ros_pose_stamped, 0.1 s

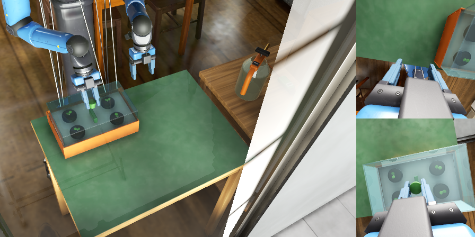R 402 -82 145, 45 3 -89, 8 -100 0, 29. L 308 159 141, 12 1 -99, 8 -100 0, 70. Base. Camera 1316 -313 1239, -52 36 -77, 43 89 12
right_pose: {position: {x: 0.4020, y: -0.0822, z: 0.1454}, orientation: {x: -0.973, y: -0.037, z: -0.230, w: 0.009}}
right_gripper: {position: 0.0291}
left_pose: {position: {x: 0.3083, y: 0.1594, z: 0.1409}, orientation: {x: -0.997, y: -0.038, z: -0.060, w: 0.004}}
left_gripper: {position: 0.0703}
base: {forward: 0.0000, left: 0.0000, turn_left: 0.000}

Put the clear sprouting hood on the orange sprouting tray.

right_pose: {position: {x: 0.4034, y: -0.0823, z: 0.1421}, orientation: {x: -0.974, y: -0.037, z: -0.225, w: 0.009}}
right_gripper: {position: 0.0000}
left_pose: {position: {x: 0.3079, y: 0.1595, z: 0.1410}, orientation: {x: -0.997, y: -0.038, z: -0.061, w: 0.004}}
base: {forward: 0.0000, left: -0.0001, turn_left: 0.000}
